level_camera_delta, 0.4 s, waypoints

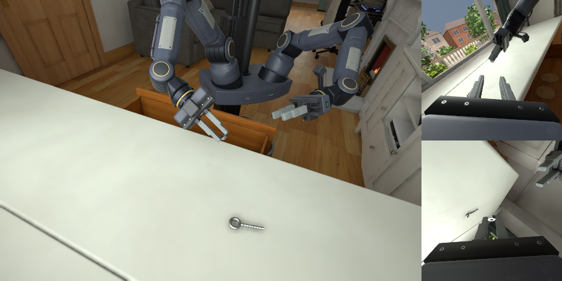R 47 343 416, 73 42 -54, 64 -71 30, 17. L 222 320 486, -90 18 -40, -27 48 83, 34. Camera 694, 4 66 75, 100 -6 0

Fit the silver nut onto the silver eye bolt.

R573485509498489483483 L465518466502487519500
